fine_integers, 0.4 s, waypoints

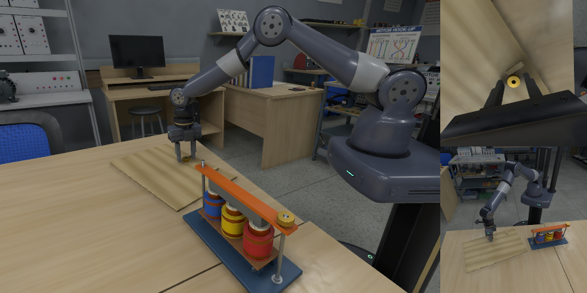R 648 -146 788, 0 0 -100, -89 -45 0, 44. Base. Camera 540 636 1160, -2 -92 -39, -100 2 1
64811,-14607,78756,-26734,16455,41,4409,0,0,0

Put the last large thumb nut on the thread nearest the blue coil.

64811,-14607,78356,-26645,16581,-1,4409,5,17,0
